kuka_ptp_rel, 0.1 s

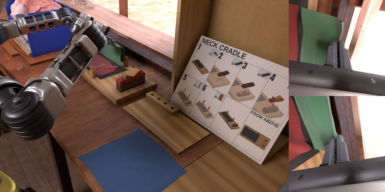R joints 108 -6 -119 55 -115 60 2, 689 12 1052, 81 -14 -57, 53 -22 82, 2. L joints 90 23 -83 55 -121 45 116, 755 155 1053, 81 -14 -56, 53 -21 82, 2. Torso joints 391. Base. Camera -228 -685 1517, 72 41 -56, 50 -87 1

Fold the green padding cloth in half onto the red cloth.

R: PTP_REL {A1 -0.42, A2 -0.36, A3 0.19, A4 -0.64, A5 0.55, A6 0.41, A7 -0.14}
R: GRIP(5.0)
L: PTP_REL {A1 -0.46, A2 0.39, A3 -0.16, A4 0.80, A5 -0.67, A6 -0.24, A7 0.80}
L: GRIP(4.6)
